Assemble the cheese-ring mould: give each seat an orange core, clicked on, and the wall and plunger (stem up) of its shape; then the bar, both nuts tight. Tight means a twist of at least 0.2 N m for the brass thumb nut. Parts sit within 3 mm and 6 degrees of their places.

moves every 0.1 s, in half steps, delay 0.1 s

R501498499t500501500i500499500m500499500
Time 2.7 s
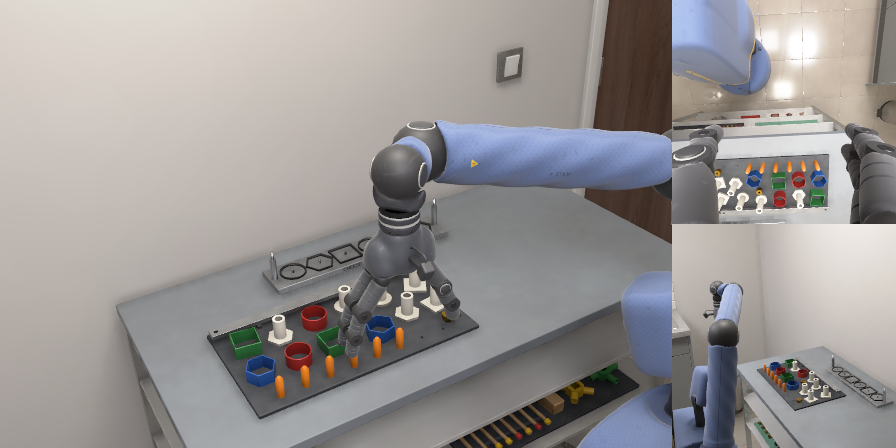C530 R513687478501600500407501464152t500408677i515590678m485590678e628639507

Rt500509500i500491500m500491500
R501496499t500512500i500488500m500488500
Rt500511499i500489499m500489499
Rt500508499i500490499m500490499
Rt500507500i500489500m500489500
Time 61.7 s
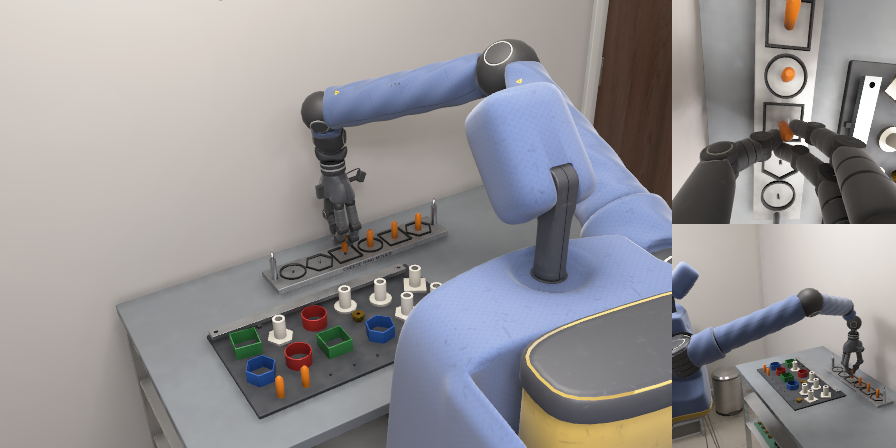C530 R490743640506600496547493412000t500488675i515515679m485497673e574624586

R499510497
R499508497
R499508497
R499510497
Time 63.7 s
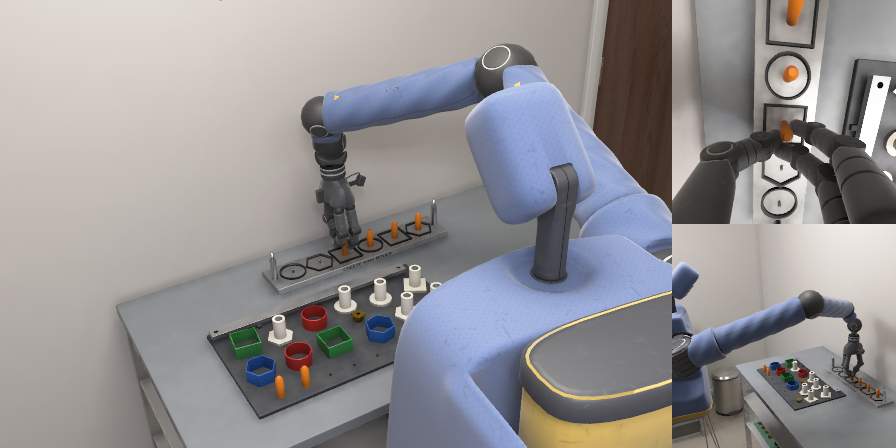C530 R490746641506600496547493412000t500488675i515515679m485497673e574626587

hold
R500494494
hold
hold
R500496496t500514494i500486495m500495498
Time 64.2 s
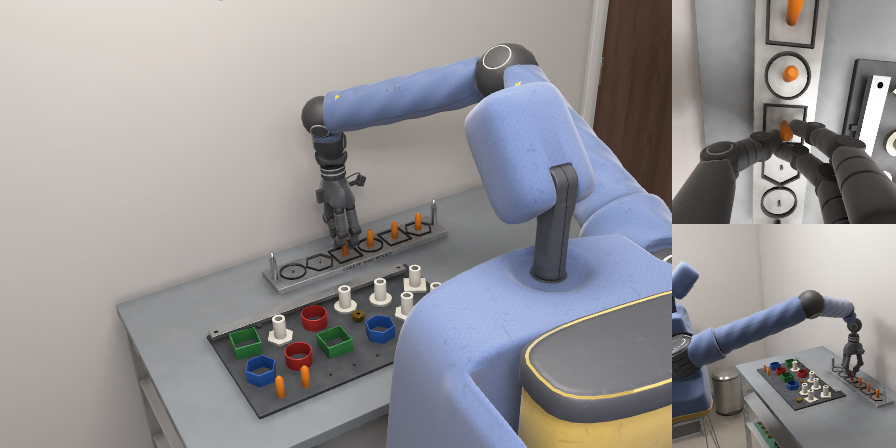C530 R490746641506600496548493412000t500487675i515515679m485497673e574625587

Rt500501500i500499500m500500501
Rt500498500i500501500m500501500
R500498496t500498500i500503500m500503500
Rt500497499i500504499m500504499
Rt500492500i500507499m500515502
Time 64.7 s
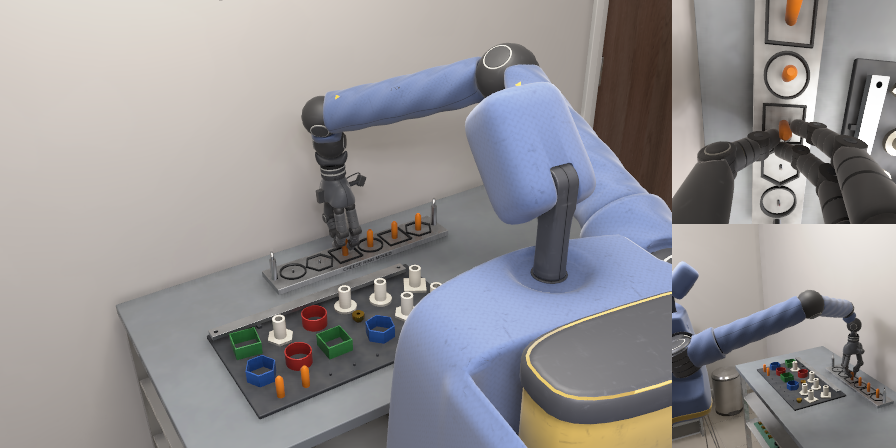C530 R490746640506600496548493412003t500484676i515518679m485499673e574626587

Rt500488500i500507499m500520504
R499494497m500519504
R499480497t500497501i500502500m500513503
R498464495m500507502
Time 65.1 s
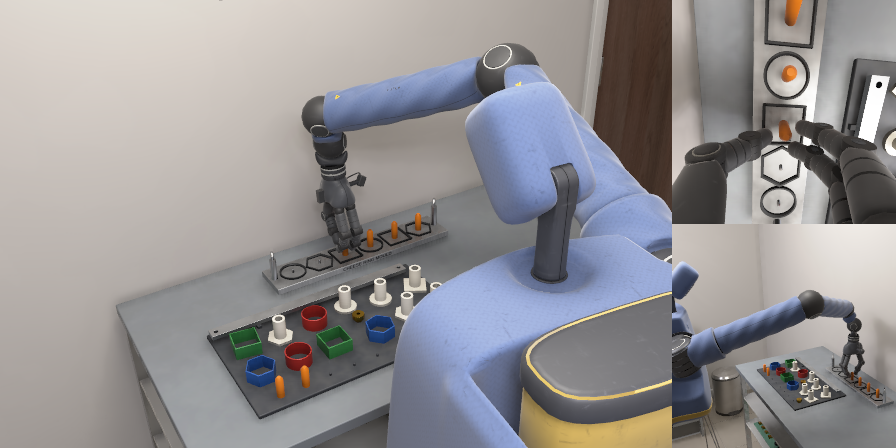C530 R490744640506600496547493412027t500473676i515524678m485520677e575625586

R498450484m500504501
R493446469t500501500
R487462441e508472490
R483482415500500500500m500501500
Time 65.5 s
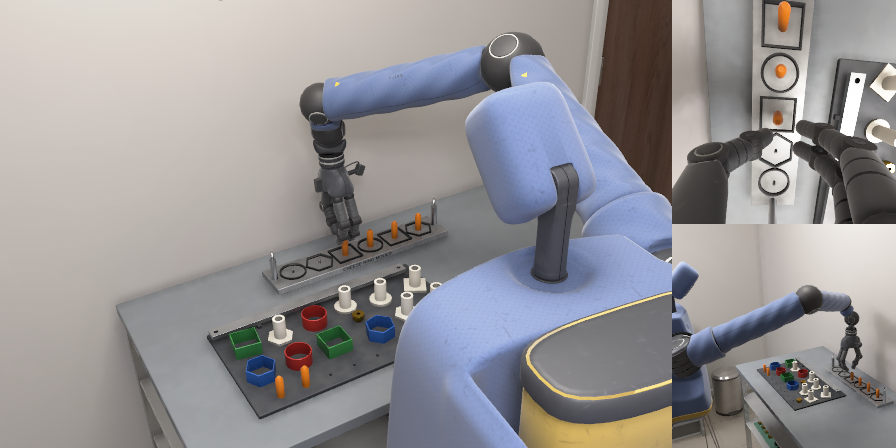C530 R489735634505600496547494412027t500474677i515524678m485523678e577618584

R481494397
R481498393499500502500
R478498390499500502500
R479498388499500502500e509494499
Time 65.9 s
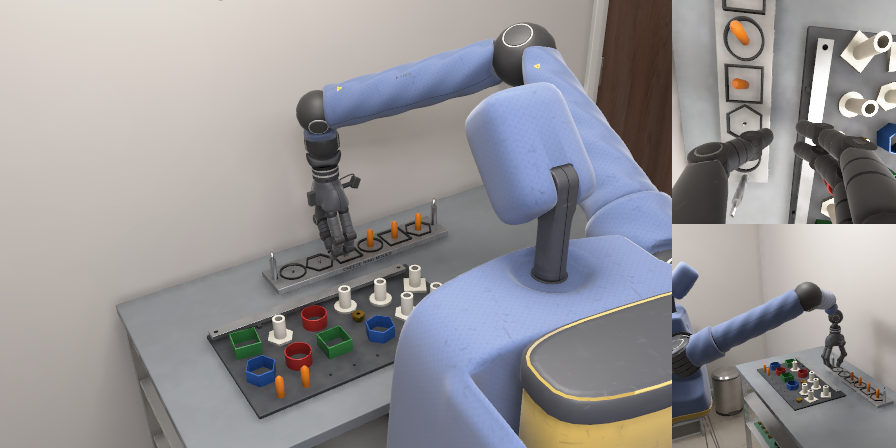C530 R485735612505600497548495412027t500475677i515524678m485524678e582615584

R478498390501500503500
R478496390
R478498390499500502500
R478500390
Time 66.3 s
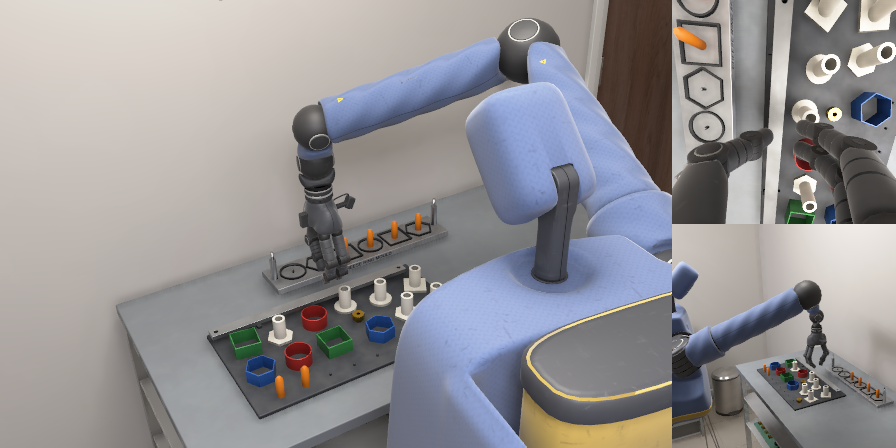C530 R480735588503600499548497412027t500475677i515524678m485524678e582614584

R478498390499500502500e480500496
R478498390e475494492
R479498388499500502500e471500492
R478498390
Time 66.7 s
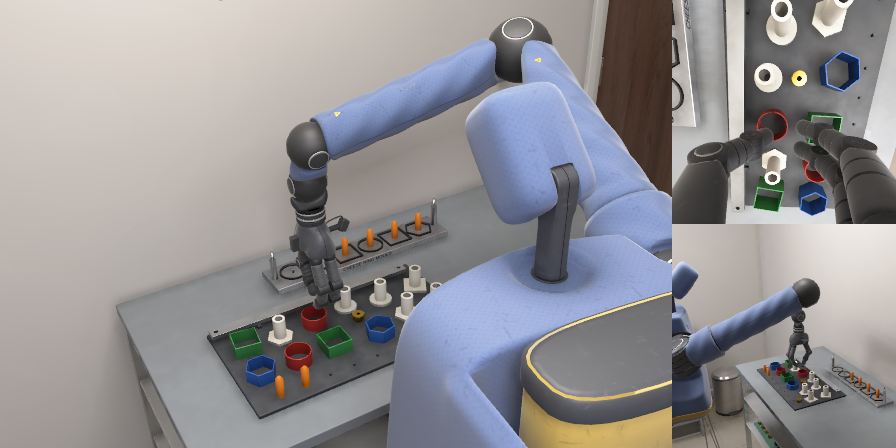C530 R476735565502600499548499412027t500475677i515524678m485524678e576612582

R479498392499500502500
R480498390
R480498390502500501500e451502487
R479498392e447498483
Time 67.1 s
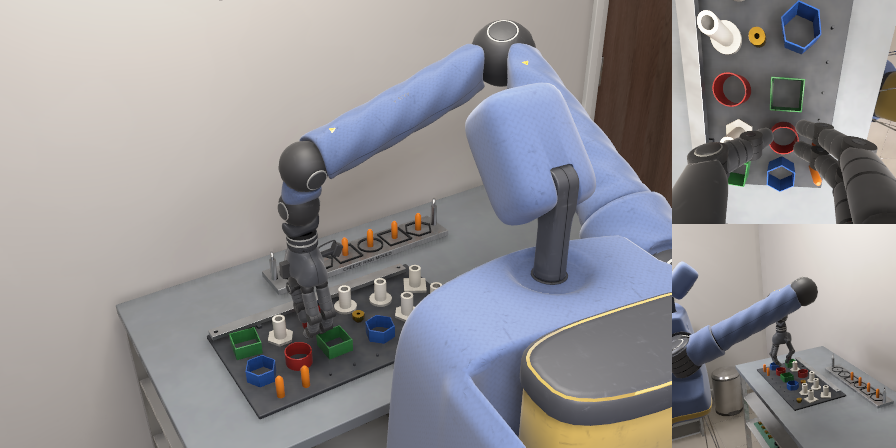C530 R472735542501600500548500412027t500475677i515524678m485524678e567613579

R481500404499500502500e453500483
R484504422
R490512451
R495520474
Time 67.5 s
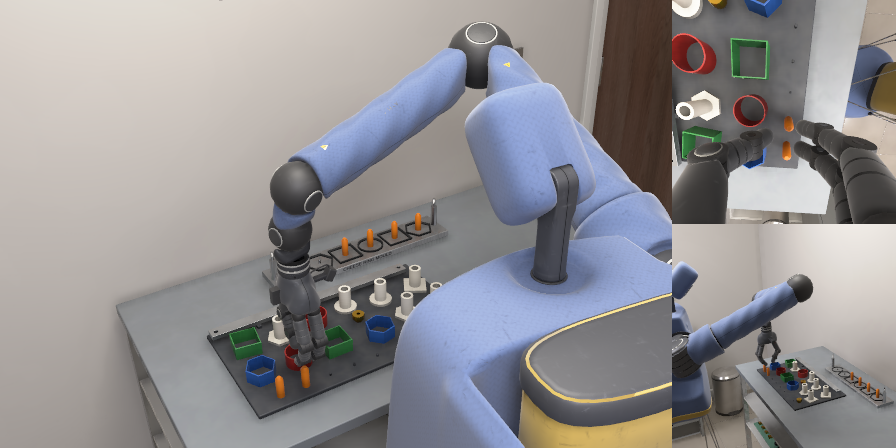C530 R469736526500600501548501412027t500475677i515524678m485524678e559612576

R497516490
hold
hold
hold
R498518499
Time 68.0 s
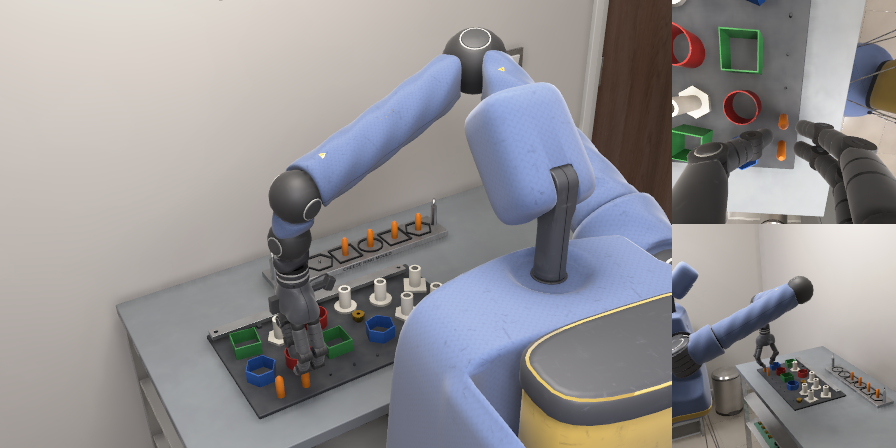C530 R469739525500600500548500412027t500475677i515524678m485524678e556614576

R497536501t500504500i500495500m500496500
R498544499t500505500i500494500m500495500
R498536499t500505500i500494500
R499520497t500505500i500494500m500495500
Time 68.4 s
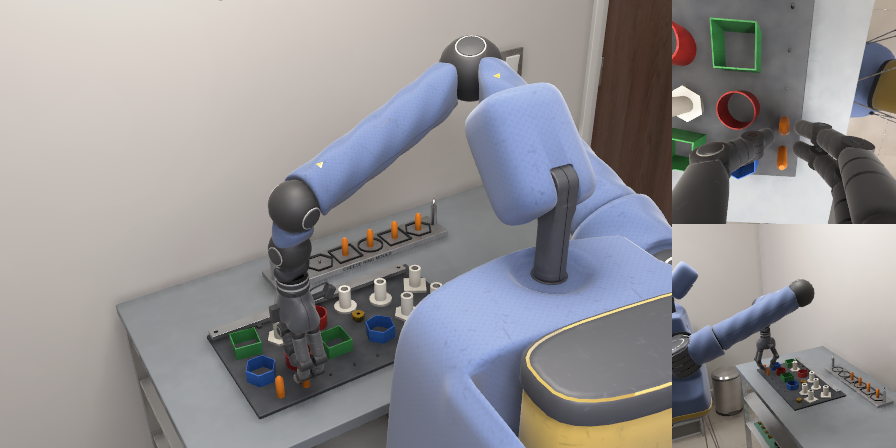C530 R468746525500600500548500412020t500478677i515520678m485521678e554620578

Rt500505500i500494500m500495500
Rt500505500i500494500m500495500
Rt500505500i500494500m500495500
Rt500500499i500499499m500495500
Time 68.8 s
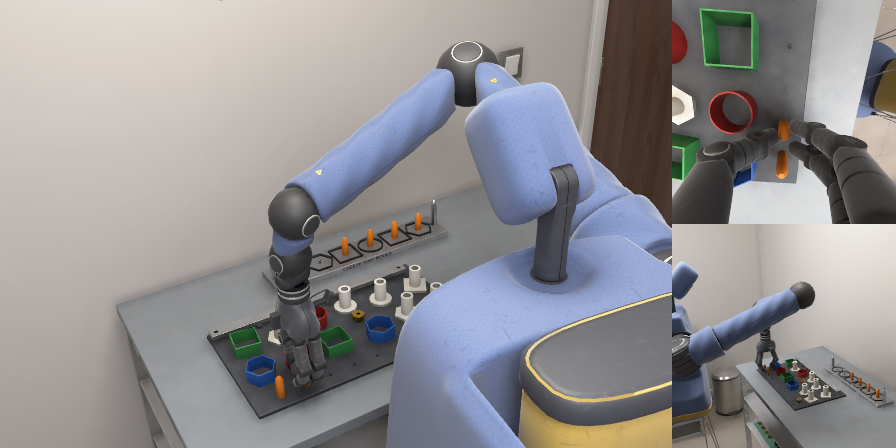C530 R468748525500600500548500412010t500483677i515515679m485515678e554621578

Rm500495500
Rm500495500
Rm500495500
Rt500511496i500490497m500493497
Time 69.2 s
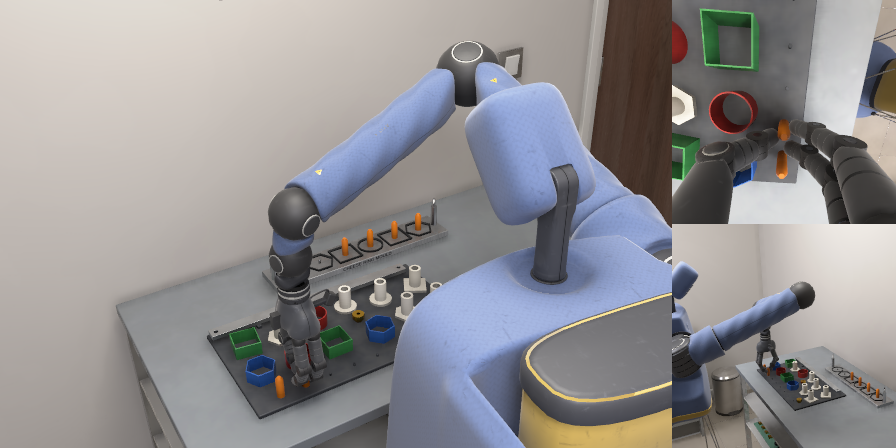C530 R468748525500600500548500412008t500482676i515515678m485510678e554621578

Rt500522491i500482493m500486493
Rt500529485i500475489m500481489
Rt500525487i500474488m500486492
R499496497t500524487i500471486m500489494
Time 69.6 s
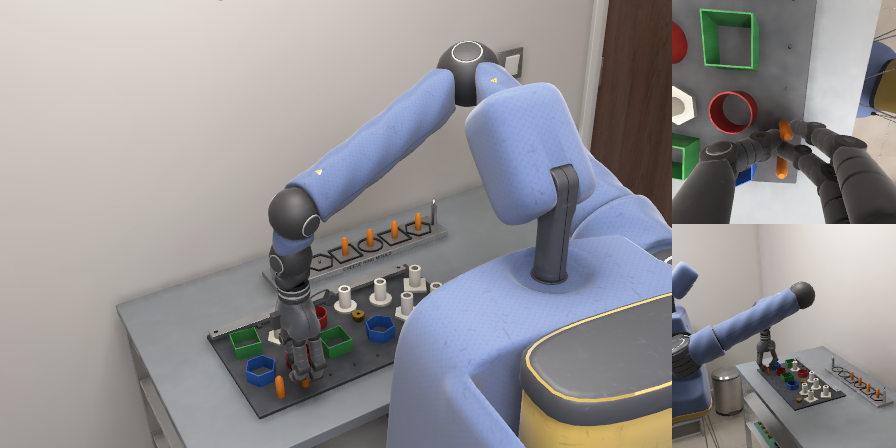C530 R468748525500600500548500412000t500488675i515516679m485499673e554621578

R499484497
R499466497
R499444497e513464490
R498432499e516456487
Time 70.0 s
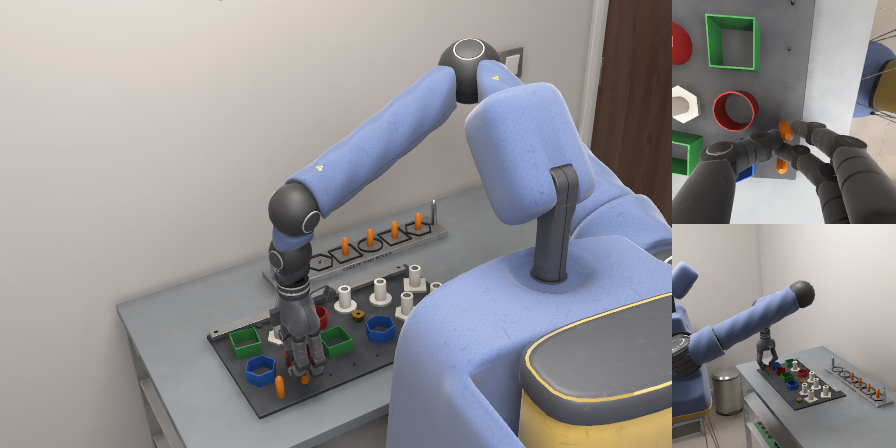C530 R468743525500600500548500412000t500488675i515516679m485498673e556616577

R500442511e520468493
R500466526499500497500e522484500
R501486552e527496509
R503498579e534504516
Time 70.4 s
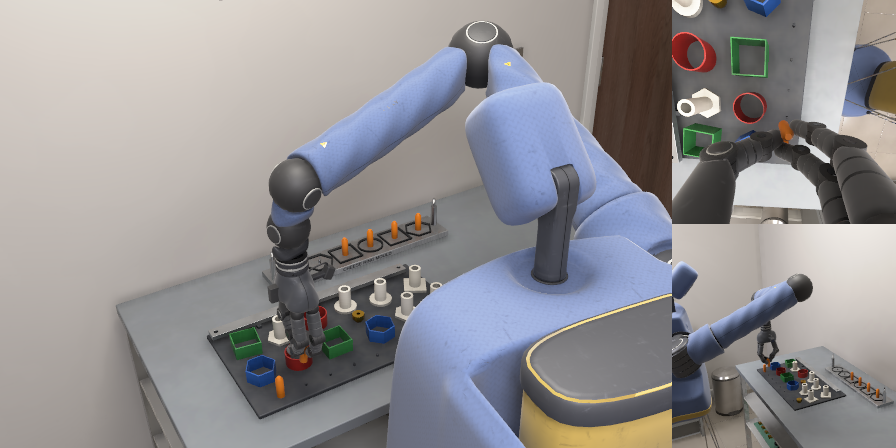C530 R469733529500600500548500412000t500488675i515516679m485498673e561611576

R505504599498500499500e541512521
R507504606e538510518
R506502608499500497500e533508514
R504502607e526506511
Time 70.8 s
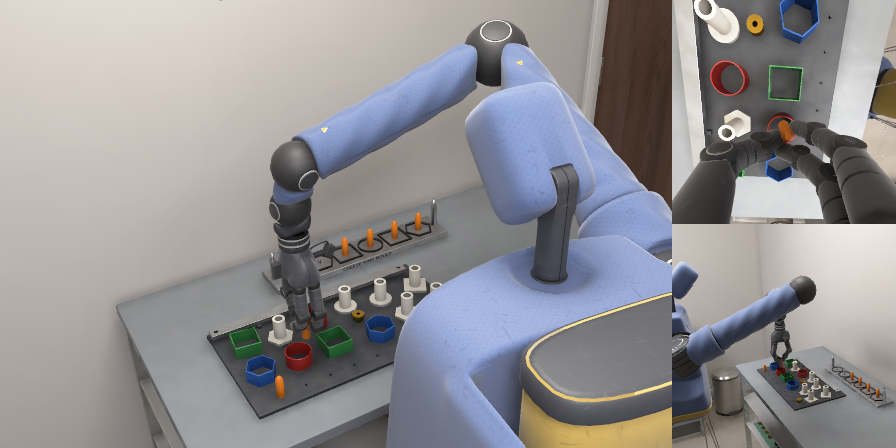C530 R470734551501600498548498412000t500488675i515516679m485498673e569613580

R503504609
R505502610500500500500
R506504608t500523488i500470485
R507504611501500498500
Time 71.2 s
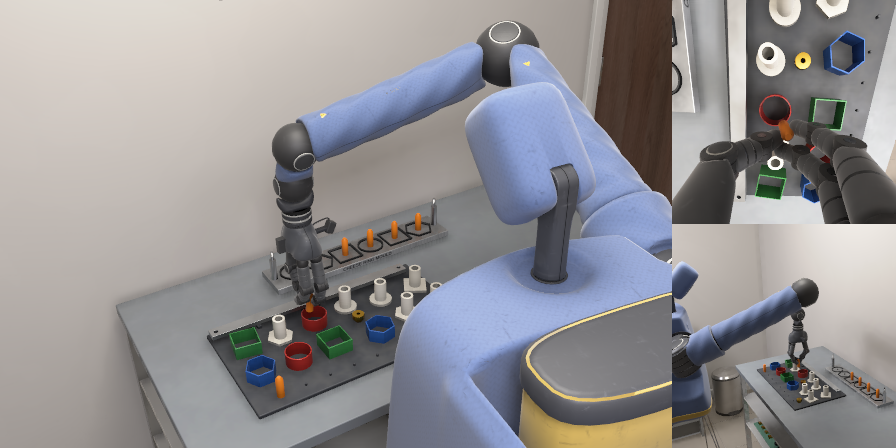C530 R471735575502600496548496412000t500488675i515516679m485498673e574615582

R505504610501500498500e491508501
R504502607501500498500
R504502607501500498500
R506504608
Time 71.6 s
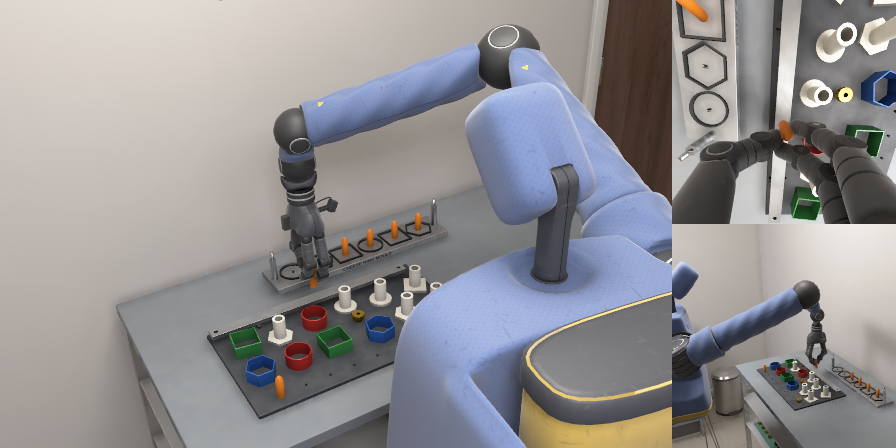C530 R472736599503600495548494412000t500488675i515516679m485498673e572617583

R506504608501500498500
R505504605
R501504593500500500500e461520495
R502508576
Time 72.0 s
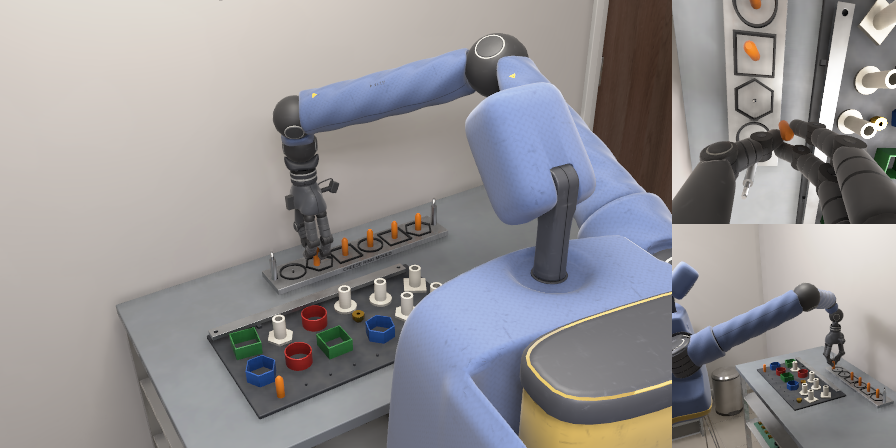C530 R473737623504600493548492412000t500488675i515516679m485498673e565621582

R501516546503500499500
R499522519
R499514502
R499504497
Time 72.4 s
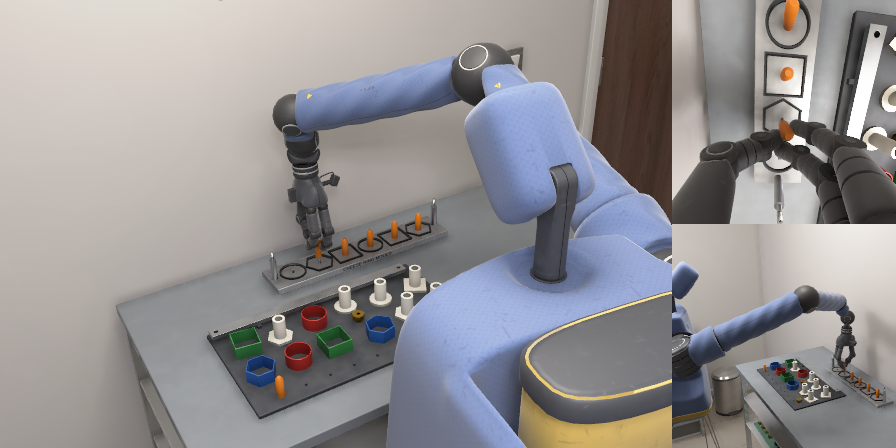C530 R474741632505600493547492412000t500488675i515516679m485498673e562624582

Rt500522489i500469485
hold
hold
R497502497499500493500
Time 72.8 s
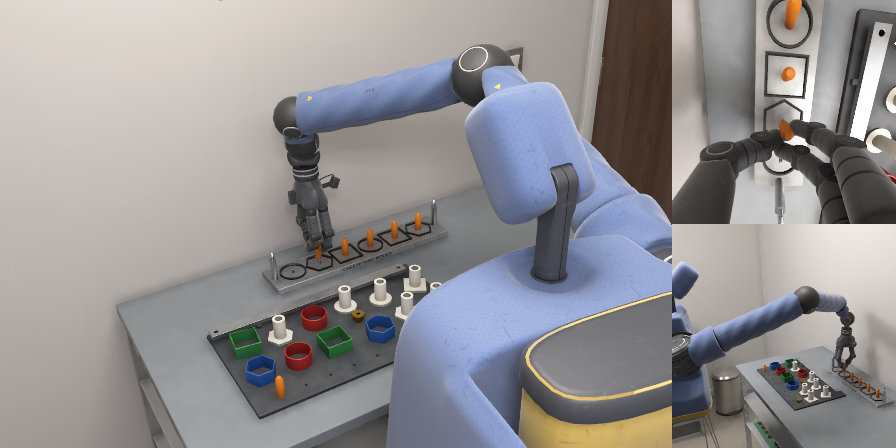C530 R474742632505600494547492412000t500488675i515516679m485498673e562624582

R496504498496500488500
R494504498
hold
R503502499
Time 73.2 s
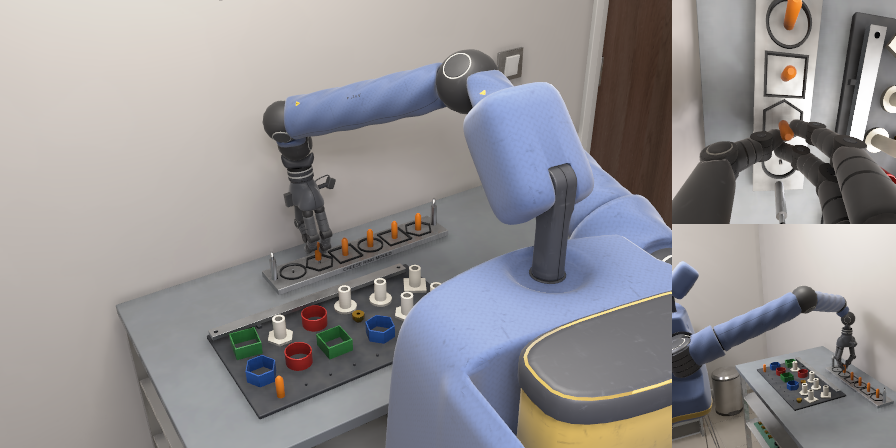C530 R473743632510599492547488412000t500488675i515516679m485498673e555625580

R501506498
R497510497
R497510497
R500510496i500469484
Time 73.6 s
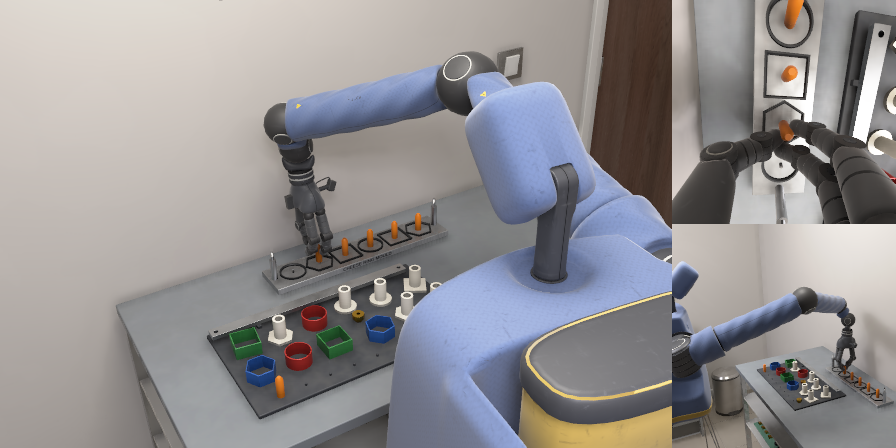C530 R473745632510599492547488412000t500488675i515516679m485498673e555627580

R499510497
R499508497
R499512497
R499518497
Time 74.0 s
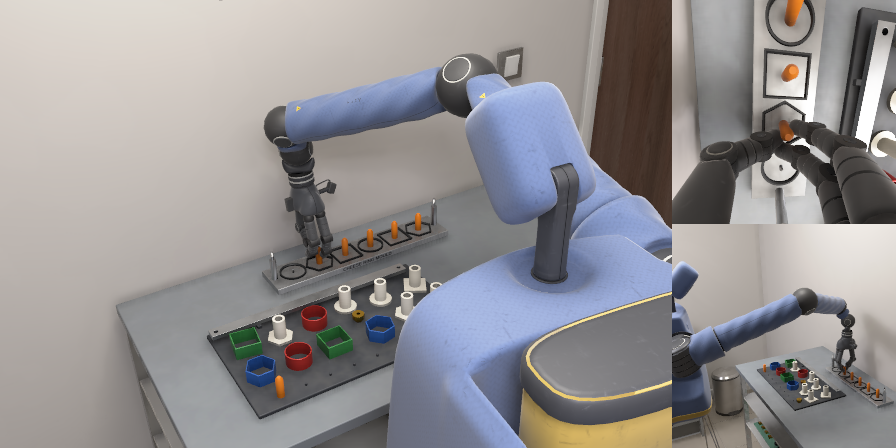C530 R473746632510599492547488412000t500488675i515516678m485498673e554628581

R499522497
R499524497t500525487i500473489
R500526496
R500528496
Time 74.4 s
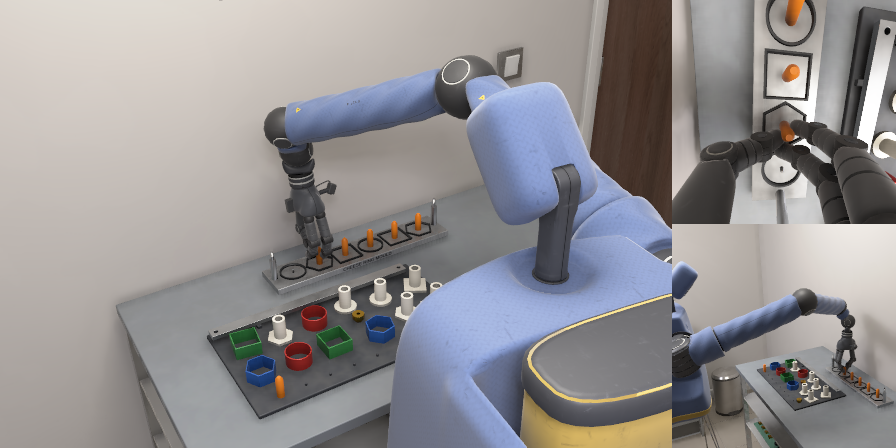C530 R473747632510599492547488412000t500489674i515517678m485498673e554629581

hold
hold
hold
R499508493
R499492493
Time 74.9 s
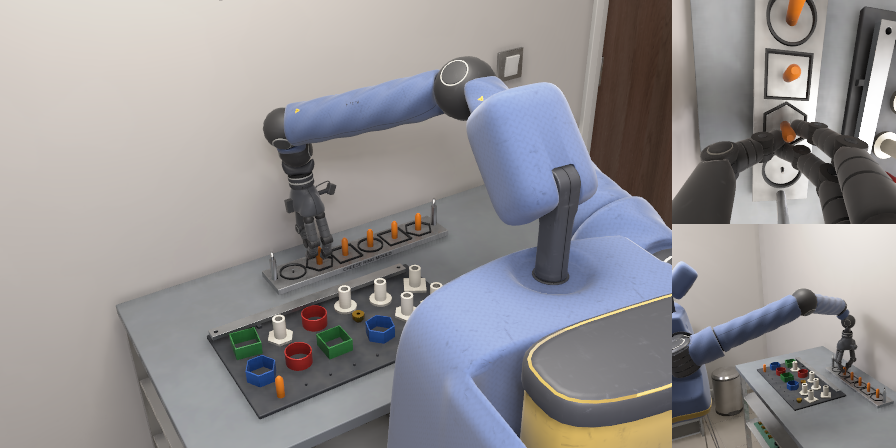C530 R473747632511599492547488412000t500490673i515517679m485499673e553629580

R500492494
R500492494
hold
hold
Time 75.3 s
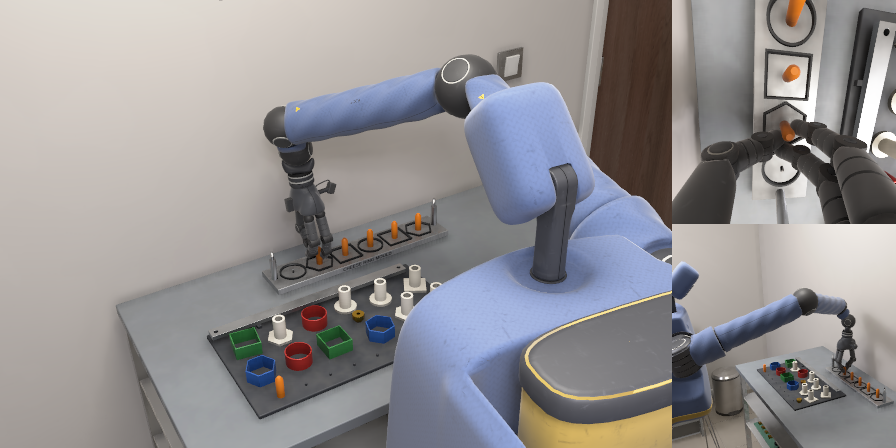C530 R473746632510599492547488413000t500489674i515517680m485498673e555628581

R498496495t500513494i500485494m500494497
Rt500501500i500501500m500500501
Rt500499500i500502500m500502500
Rt500498500i500503500m500503500
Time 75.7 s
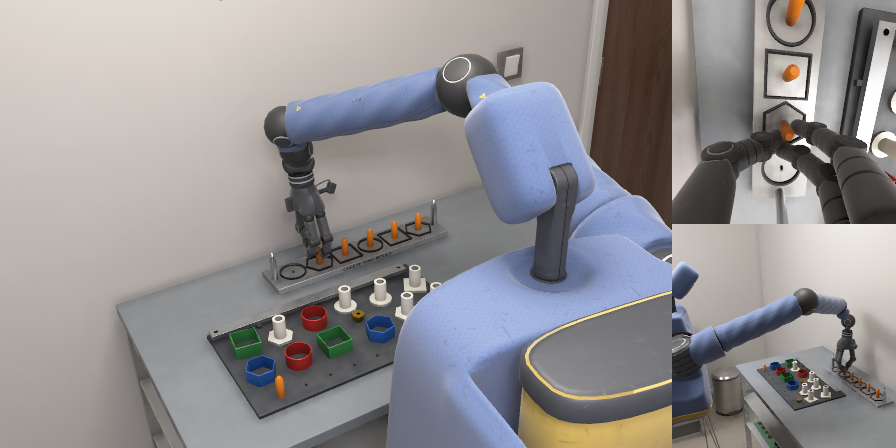C530 R473746632510599492547488413000t500487675i515519680m485499674e555628581

Rt500497499i500503499m500504499
Rt500491500i500506499m500514502
Rt500486501m500519504
R501496498t500490501i500503499m500518504
